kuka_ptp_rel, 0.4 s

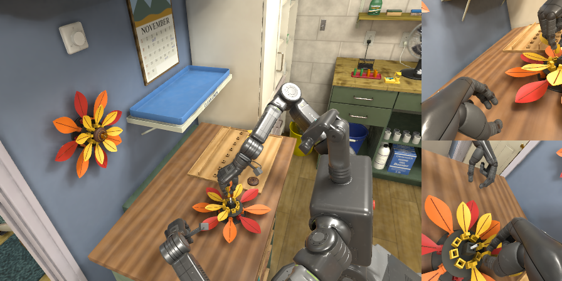R joints 140 23 -115 116 85 -45 56, 465 20 96, 3 -4 -100, 74 67 -1, 0, tips 16 36 124, 16 55 126, 6 45 62, -10 43 56, -22 42 51. L joints 66 63 -39 100 102 -65 -6, 533 249 63, -8 -37 -93, -78 60 -17, 26, tips 15 -26 124, 24 -68 126, 6 -67 125, -10 -40 66, -21 -39 60. Torso joints 145. Base. Camera 145 752 920, 38 -73 -57, -90 -42 -6

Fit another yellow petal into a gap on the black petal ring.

R: PTP_REL {A1 -0.32, A2 -0.66, A3 -0.31, A4 -0.28, A5 -0.54, A6 -0.42, A7 1.55}
L: GRIP(26.5)
